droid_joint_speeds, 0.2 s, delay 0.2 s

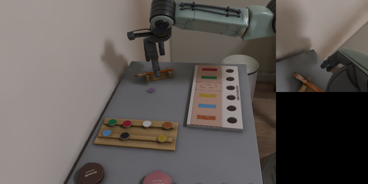R joints -8 29 75 -36 -94 73, 702 -30 59, 0 0 -100, 33 -94 0, 108, tips 20 -6 149, 30 119 151, 8 122 150, -13 48 80. Torso joints 672. Base. Camera 546 811 548, 21 -79 -58, -98 -19 -11

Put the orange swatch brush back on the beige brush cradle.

[0.00, -0.02, -0.02, 0.00, 0.02, 0.02, 0.34, 0.004, 0.037, 0.001, -0.004, -0.035, 0.001, 0.000, -0.034, 0.000, 0.000, 0.000, 0.000, 0.000, 0.000, 0.000, 0.00]
